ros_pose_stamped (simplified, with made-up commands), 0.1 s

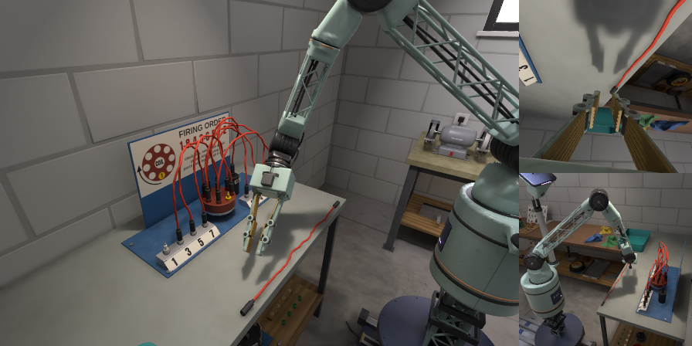R 600 555 106, -19 73 -65, -98 -21 5, 27. Base. Camera 249 1042 661, 51 -73 -47, -81 -58 2
pose: {position: {x: 0.5995, y: 0.5553, z: 0.1062}, orientation: {x: -0.701, y: 0.579, z: 0.339, w: 0.243}}
gripper: {position: 0.0269}
base: {forward: 0.0000, left: 0.0000, turn_left: 0.000}

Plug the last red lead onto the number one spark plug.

pose: {position: {x: 0.5780, y: 0.5662, z: 0.0922}, orientation: {x: -0.659, y: 0.615, z: 0.327, w: 0.282}}
base: {forward: 0.0000, left: -0.0001, turn_left: -0.001}
